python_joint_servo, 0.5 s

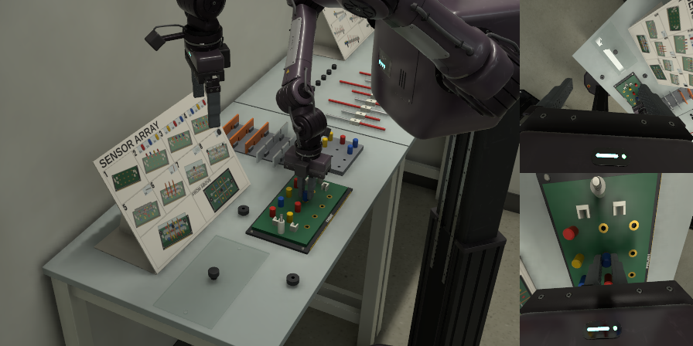R joints 26 73 -87 121 -40 -42 73, 201 -265 895, 0 -1 -100, -71 71 0, 14. L joints 131 1 -117 74 -78 46 159, 512 -12 1336, 0 0 -100, 0 -100 0, 110. Torso joints 935. Base. Camera 764 1111 1967, -25 -79 -56, -95 30 0
right.servo_j([0.461, 1.266, -1.523, 2.113, -0.706, -0.727, 1.278])
right.gripper.move(0.014)
left.servo_j([2.285, 0.009, -2.039, 1.296, -1.359, 0.805, 2.771])
left.gripper.move(0.110)
torso.move(0.935)
base.move(0.000, 0.000, 0.000)

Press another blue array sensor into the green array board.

right.servo_j([0.458, 1.261, -1.523, 2.101, -0.697, -0.719, 1.268])
right.gripper.move(0.000)
left.servo_j([2.285, 0.008, -2.039, 1.295, -1.359, 0.806, 2.770])
